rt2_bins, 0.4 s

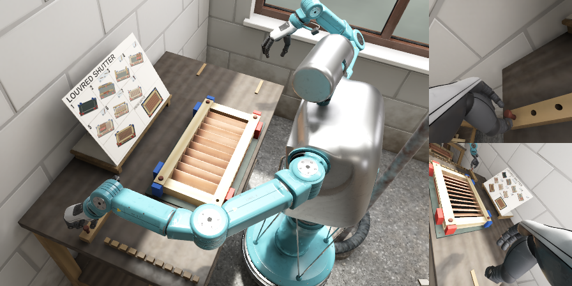R 342 -360 234, 1 0 -100, 87 50 0, 48, tips 15 15 124, 21 78 125, 4 78 125. L 675 528 60, 0 0 -100, -91 -42 0, 15, tips 15 -26 124, 15 -68 125, 6 -43 74. Base. Camera 189 851 1040, 19 -62 -76, -93 -37 7

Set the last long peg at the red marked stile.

0 128 128 128 128 128 128 127 128 128 128 128 128 128 128 128 128 128 128 112 127 127 128 230 129 125 128 128 130 128 128 128 128 128 128 128
